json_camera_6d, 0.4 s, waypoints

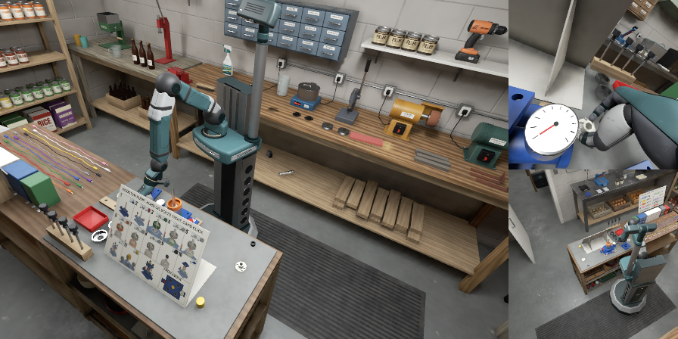R -504 199 1258, 4 88 47, -79 31 -52, 15, tips 15 26 124, 15 68 126, 6 44 74. Base. Camera 1008, 9 -79 -61
{"arm": {"position": [-0.504, 0.199, 1.258], "rotation": [0.606, 0.351, -0.713, -0.794, 0.314, -0.521], "gripper": 0.015, "thumb": [0.015, 0.026, 0.124], "index": [0.015, 0.068, 0.126], "middle": [0.006, 0.044, 0.074]}, "base": [0.000, 0.000, 0.000]}

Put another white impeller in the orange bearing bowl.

{"arm": {"position": [-0.503, 0.199, 1.259], "rotation": [0.606, 0.351, -0.713, -0.794, 0.314, -0.521], "gripper": 0.007, "thumb": [0.015, 0.031, 0.124], "index": [0.016, 0.061, 0.126], "middle": [0.006, 0.044, 0.075]}, "base": [0.000, 0.000, 0.000]}
